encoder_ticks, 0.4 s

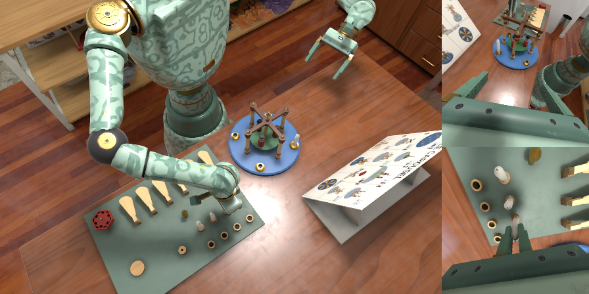R joints 73 49 -92 83 -127 82 -61, 497 -319 838, 0 0 -100, -96 26 0, 13. L joints 49 59 -53 87 -86 86 70, 454 255 945, -6 -77 -63, -100 9 0, 110. Torso joints 362. Base. Camera 716 -517 1765, -35 33 -88, 75 66 -5
2882,2601,998,2991,608,2984,1350,13,2602,2717,1442,3037,1066,3029,2847,110,362,0,0,2048

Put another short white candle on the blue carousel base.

2988,2626,998,3129,596,3115,1395,0,2602,2716,1442,3036,1067,3029,2846,110,362,0,0,2048
